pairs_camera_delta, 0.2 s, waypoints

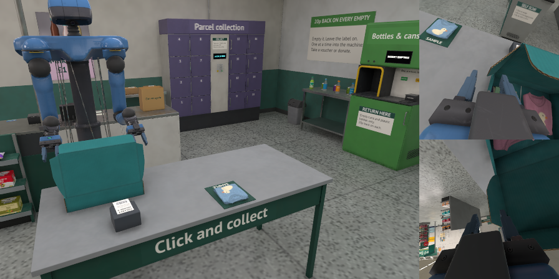R -807 95 1405, 26 84 -47, 95 -13 29, 48. L -397 24 1594, 43 81 -40, -82 17 -54, 52. Base. Camera 830, -1 -94 -34

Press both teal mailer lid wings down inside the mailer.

R: position x=+5 y=+14 z=-11 rotation rx=+0.8 ry=+0.3 rz=-0.3 grip=-14 | L: position x=+10 y=+14 z=-11 rotation rx=+0.3 ry=+0.0 rz=+1.0 grip=-18 | base forward=+0 left=+0 turn_left=+0.0
